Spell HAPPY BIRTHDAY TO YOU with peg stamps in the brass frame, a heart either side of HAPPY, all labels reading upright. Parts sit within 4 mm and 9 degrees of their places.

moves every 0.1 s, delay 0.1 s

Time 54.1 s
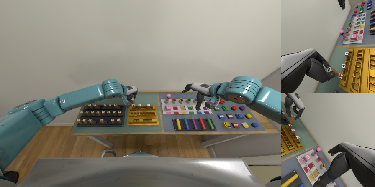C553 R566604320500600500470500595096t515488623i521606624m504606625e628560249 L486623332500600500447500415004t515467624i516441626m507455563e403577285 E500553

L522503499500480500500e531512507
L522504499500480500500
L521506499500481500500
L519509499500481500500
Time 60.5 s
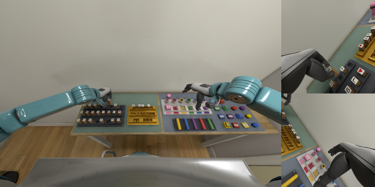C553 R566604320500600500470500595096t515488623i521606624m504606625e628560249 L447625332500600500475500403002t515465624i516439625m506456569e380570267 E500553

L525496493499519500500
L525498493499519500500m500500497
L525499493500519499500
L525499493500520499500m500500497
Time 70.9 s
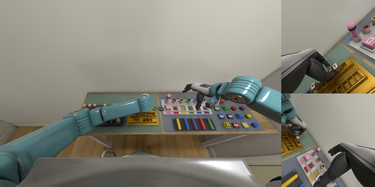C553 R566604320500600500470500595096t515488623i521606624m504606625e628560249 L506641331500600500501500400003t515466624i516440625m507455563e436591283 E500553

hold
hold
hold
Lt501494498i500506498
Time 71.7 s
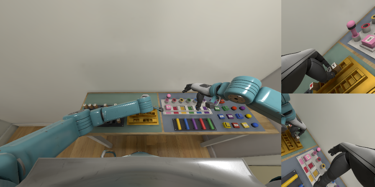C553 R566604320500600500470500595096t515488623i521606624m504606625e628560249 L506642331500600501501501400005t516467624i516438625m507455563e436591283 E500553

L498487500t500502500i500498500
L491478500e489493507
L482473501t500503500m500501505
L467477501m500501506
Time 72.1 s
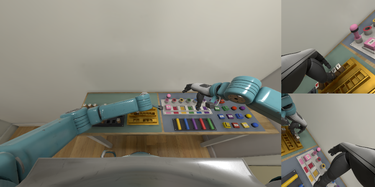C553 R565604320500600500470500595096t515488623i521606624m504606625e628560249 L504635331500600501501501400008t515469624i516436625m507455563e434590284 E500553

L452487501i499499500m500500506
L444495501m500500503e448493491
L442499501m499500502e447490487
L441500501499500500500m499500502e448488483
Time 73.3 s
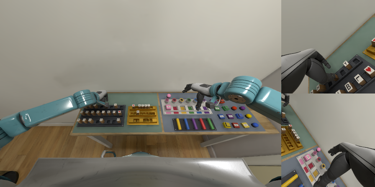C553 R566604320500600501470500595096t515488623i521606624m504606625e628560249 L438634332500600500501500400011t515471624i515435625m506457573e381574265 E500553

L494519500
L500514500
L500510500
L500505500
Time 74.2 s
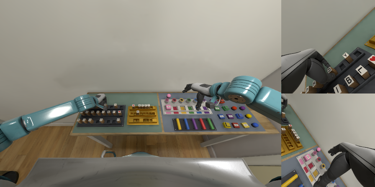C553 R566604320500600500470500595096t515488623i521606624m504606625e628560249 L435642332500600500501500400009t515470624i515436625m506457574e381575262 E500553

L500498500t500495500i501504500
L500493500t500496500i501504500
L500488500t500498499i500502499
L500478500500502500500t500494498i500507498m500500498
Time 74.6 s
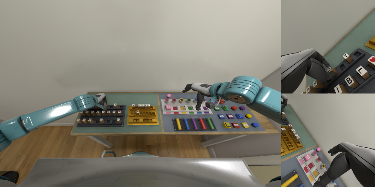C553 R566604320500600500470500595096t515488623i521606624m504606625e628560249 L435640332500600500501500400004t515466625i516438626m506457574e381575262 E500553

L501469500500504500500t501489496i501511496m500500497
L505466498500509500500t501488496i502512496
L513469496500515500500t501487496m500500497
L524478493500518500500m500500497e498489507
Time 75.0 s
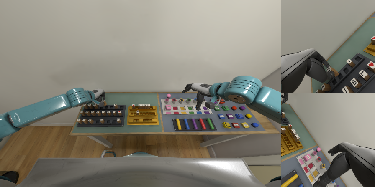C553 R566604320500600500470500595096t515488623i521606624m504606625e628560249 L437628332500600500492500400002t515465624i516440625m506456571e378570262 E500553

L532487490500519500500m500500497
L536494489500519500500t501488496m500500497
L537498488500519500500
L537500488500519500500m500500497
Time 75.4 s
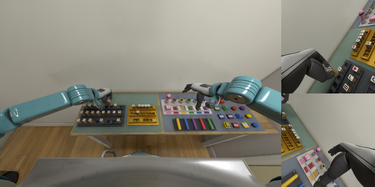C553 R566604320500600500470500595096t515488623i521606624m504606625e628560249 L450623328500600500465500406002t515465624i516440625m506456568e379568266 E500553

L538500488499520499500
L538500489499520499500i502512496m500500497
L537500489500519500500
L537500489500519500500
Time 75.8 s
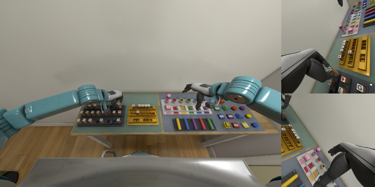C553 R566604320500600500470500595096t515488623i521606624m504606625e628560249 L466623323500600500440500420002t515465624i516440625m506456565e384571271 E500553

L537500488500519500500m500499498e518502519
L537500488500519500500
L537500488500519500500
L537500489500519499500
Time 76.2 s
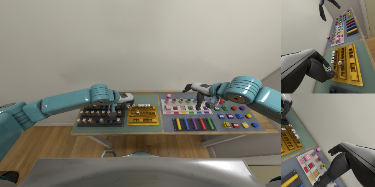C553 R566604320500600500470500595096t515488623i521606624m504606625e628560249 L482623318499600500420500440003t515465624i516440625m506455563e392573279 E500553

L537499489500519499500
L537500488500519500500
L537500488500519500500
L537502489500519500500
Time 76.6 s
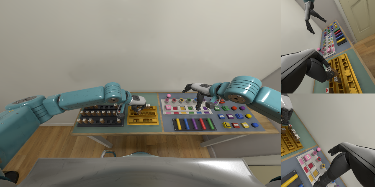C553 R566604320500600500470500595096t515488623i521606624m504606625e628560249 L497623313500600500407500464003t515465624i516440625m506455563e403574287 E500553

L536505489500519500500
L533512490500518500500
L527519491500516499500
L516525495500511499500
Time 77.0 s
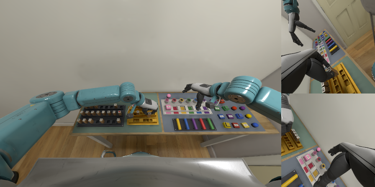C553 R566604320500600500470500595096t515488623i521606624m504606625e628560249 L512626309500600500400500490003t515465624i516440625m506455563e416574293 E500553

L505527498500506500500
L500520500
L500511500
L500504500500500500500
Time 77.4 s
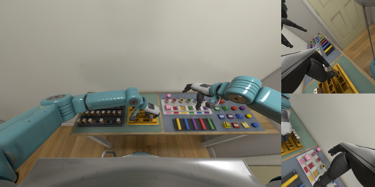C553 R566604320500600500470500595096t515488623i521606624m504606625e628560249 L515636308500600500400500499003t515465624i516440625m506455563e422578292 E500553

hold
hold
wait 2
L500503501
L500507501
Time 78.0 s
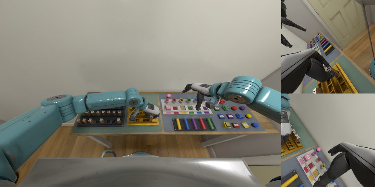C553 R566604320500600500470500595096t515488623i521606624m504606625e628560249 L514636308500600500400500499003t515465624i516440625m506455563e422578292 E500553

L501509500e502501500
L500510500e502501499
L500509501e501502498
L500508500e501503498
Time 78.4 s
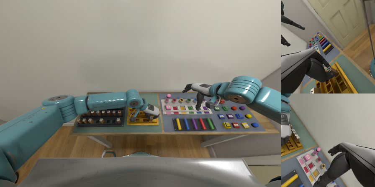C553 R566604320500600500470500595096t515488623i521606624m504606625e628560249 L515640308500600500400500499003t515465624i516440625m506455563e422579292 E500553

L500505500
L500502500
hold
hold
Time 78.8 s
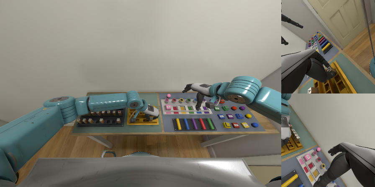C553 R566604320500600500470500595096t515488623i521606624m504606625e628560249 L514642308500600500400500499003t515465624i516440625m506455563e423580291 E500553

L500500500t501491497i501509497
L500501500t500497499i500503499
L500500500t500501500i500499500
L500498500t500501500i500499500
L500494500t500502500i500498500
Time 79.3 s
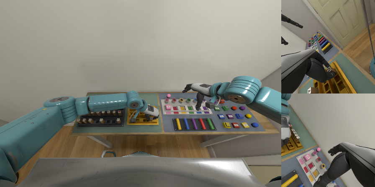C553 R566604320500600500470500595096t515488623i521606624m504606625e628560249 L515642308500600500400500499004t515466624i515439625m506455563e423580291 E500553

L499488500t500502500i500498500
L493479501t500502500i500498500
L484473502t500503500m500500502
L469477503m500501505
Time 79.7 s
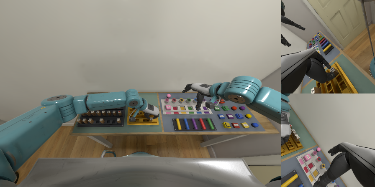C553 R566604320500600500470500595096t515488623i521606624m504606625e628560249 L513637308500600500400500499008t515469624i515436625m506455563e421578292 E500553

L455486504t500502500i500499500m500503506
L446494505m500501507
L444498506t500501500m500500504
L443500505m500500503e457485480
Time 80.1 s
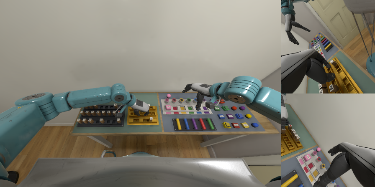C553 R566604320500600500470500595096t515488623i521606624m504606625e628560249 L497630310500600500400500498010t515471624i516435625m507458569e405573289 E500553

L443501505m500500502e460484478
L443501505m500500502e463484476
L444501505m500500502
L444500506m500500502
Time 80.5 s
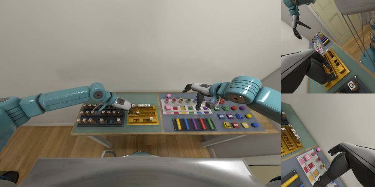C553 R566604320500600500470500595096t515488623i521606624m504606625e628560249 L473630312500600500400500498010t515471624i516435625m507457572e388567279 E500553

L443500506m500499502
L443501505
L443501505
L443500505
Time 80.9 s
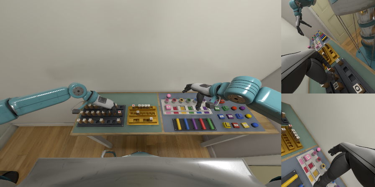C553 R566604320500600500470500595096t515488623i521606624m504606625e628560249 L449630314500600500400500498011t515471624i516435625m507457574e377561268 E500553

L443500506
L443500506
L444501506e492490489
L445503505e495493494
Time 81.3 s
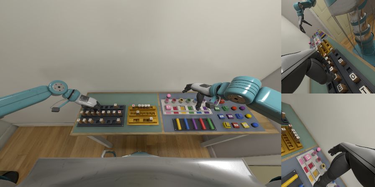C553 R566604320500600500470500595096t515488623i521606624m504606625e628560249 L425630316500600500400500498011t515471624i516435625m507456574e371557260 E500553

L448506505e498498497
L459514503e501503500
L471519503
L485521502
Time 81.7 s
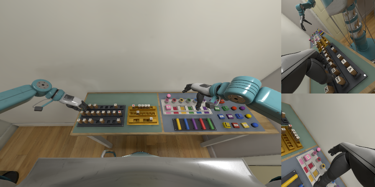C553 R566604320500600501470500595096t515488623i521606624m504606625e628560249 L404633318501600500400501498011t515471624i516435625m507456574e370556258 E500553

L495518501
L499514500
L500510500
hold
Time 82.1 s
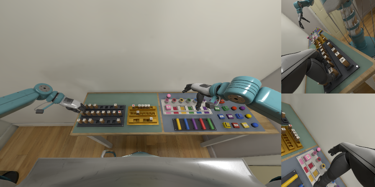C553 R566604320500600500470500595096t515488623i521606624m504606625e628560249 L400641318500600500400500499011t515471624i516435625m507456574e372559260 E500553

hold
hold
L500501500t500496500i500504500
hold
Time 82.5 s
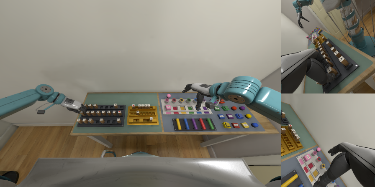C553 R566604320500600500470500595096t515488623i521606624m504606625e628560249 L400642318500600500400500499011t515471624i516435625m507456574e372560260 E500553

Lt500496500i500504500
L500498500t500496500i500504500
L500493500i500504500
L500487500t500499500i500502500
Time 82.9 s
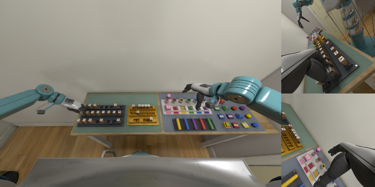C553 R566604320500600500470500595096t515488623i521606624m504606625e628560249 L400641318500600500400500499005t515467624i515439626m507456574e372560260 E500553

L500477500500498500500t501494498i501506498m500500498
L502468500500496500500t501489496i502511496m500500497
L510465500500491499500t501488496i502512496m500500497
L521468500500485499500t501487496i502512496m500500497
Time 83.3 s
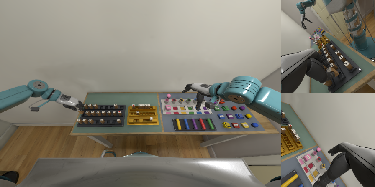C553 R566604320500600500470500595096t515488623i521606624m504606625e628560249 L400631318500600500400500494003t515466624i516440625m507456572e369555257 E500553

L533478500500482500500i502512496m500500497
L541489500500481500500m500500497
L545496500499481500500m500500497
L545499500499480499500
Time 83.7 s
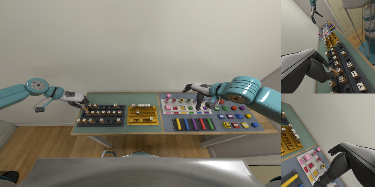C553 R566604320500600500470500595096t515488623i521606624m504606625e628560249 L414623319499600500405499469003t515466624i516440625m507456569e367550252 E500553

L546500500500480499500m500500497e503502508
L546500500500481499500
L546499500500481499500m500500497
L546500500500480500500
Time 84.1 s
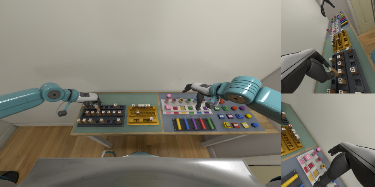C553 R566604320500600500470500595096t515488623i521606624m504606625e628560249 L434623319500600500417499444003t515466624i516440625m507456566e368551255 E500553

L546500501500480500500m500499497
L546500501500480500500
L545500501501480500500
L545499502501480499500
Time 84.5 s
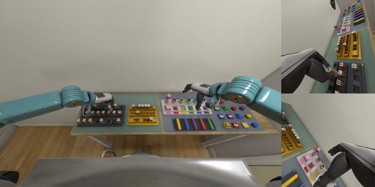C553 R566604320500600500470500595096t515488623i521606624m504606625e628560249 L453623319499600499435499424003t515466624i516440625m507455563e374560264 E500553

L545499502501480499500
L546500501500480500500
L546500500500481500500e549529527
L545500500500481500500e553525525
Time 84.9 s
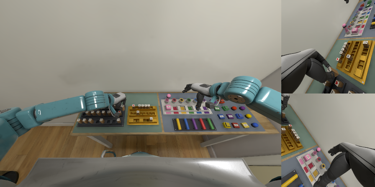C553 R566604320500600500470500595096t515488623i521606624m504606625e628560249 L472623319500600500460500408003t515466624i516440625m507455563e389574274 E500553

L545501501501481500500e557523521
L545505500500481500500e559522515
L541512500500481500500e557520508
L534520500500483500500
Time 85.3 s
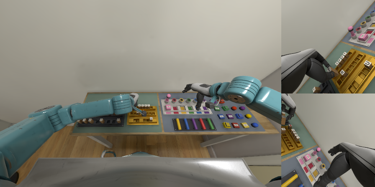C553 R566604320500600500470500595096t515488623i521606624m504606625e628560249 L491624320501600500486500401003t515466624i516440625m507455563e412584283 E500553

L520526499500489501500
L507527500501494500500
L501520500
L500512500
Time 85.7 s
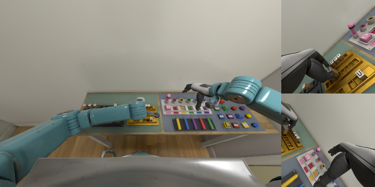C553 R566604320500600500470500595096t515488623i521606624m504606625e628560249 L498634320500600500502500400003t515466624i516440625m507455563e426591282 E500553

hold
hold
L499500500
hold
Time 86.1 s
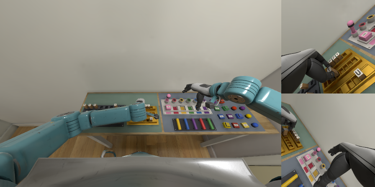C553 R566604320500600500470500595096t515488623i521606624m504606625e628560249 L499636320500600501501501400003t515466624i516440625m507455563e426592281 E500553

hold
L499503500
L499506501
L499509501
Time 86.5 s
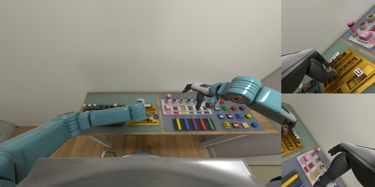C553 R566604320500600500470500595096t515488623i521606624m504606625e628560249 L498637320500600500501500400003t515466624i516440625m507455563e426592281 E500553

L500510500
L500509499
L500508500
L500505500
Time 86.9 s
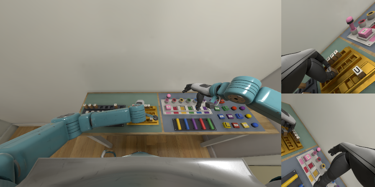C553 R566604320500600500470500595096t515488623i521606624m504606625e628560249 L498641320500600500501500400003t515466624i516440625m507455563e426593280 E500553

hold
hold
L500501500t501491497i501509497
Lt500497499i500503499
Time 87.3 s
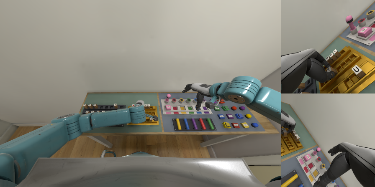C553 R566604320500600500470500595096t515488623i521606624m504606625e628560249 L498642320500600500501500400003t515466624i516440625m507455563e426593279 E500553

L500500500t500501500i500499500
L500498500t500501500i500499500
L500494500t500502500i500498500e500496505
L498488500t500502500i500498500
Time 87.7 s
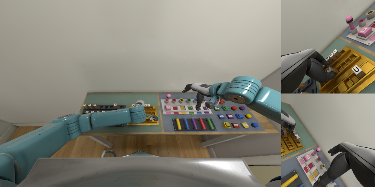C553 R566604320500600500470500595096t515488623i521606624m504606625e628560249 L498642320500600500501500400006t515468624i516439625m507455563e426593279 E500553

L492479499t500503500i500497500
L483472497m500500502
L468477494m500501505
L454487492m500501506e456490492
